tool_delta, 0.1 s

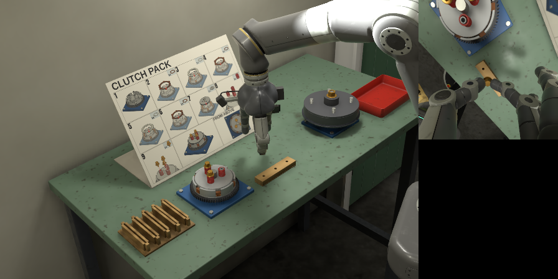R 77 790 1170, 4 100 -7, -6 7 100, 7, tips 0 -18 175, 30 95 176, 0 13 177, -30 94 176. Base. Camera 897, -4 55 84, 100 7 0

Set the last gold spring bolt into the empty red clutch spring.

R515492495500501449493t500505498i500500500m500492497 B500500500
